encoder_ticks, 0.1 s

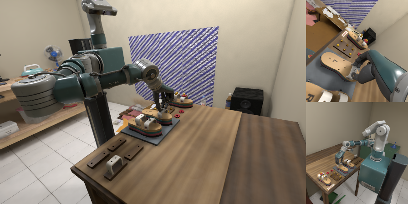R joints 84 60 -83 118 104 -58 -29, 437 -84 96, 2 1 -100, 13 99 1, 21, tips 15 27 125, 23 62 124, 6 64 125, -10 40 66, -22 39 60. Torso joints 635. Base. Camera 699 -644 390, -44 81 -39, 89 45 -9
2999,2727,1100,3389,3229,1385,1717,21,15,27,125,23,62,124,6,64,125,-10,40,66,-22,39,60,635,0,0,2048

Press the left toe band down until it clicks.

2982,2725,1086,3384,3214,1396,1708,21,15,28,125,24,65,125,7,65,125,-9,40,66,-21,40,60,635,0,0,2048
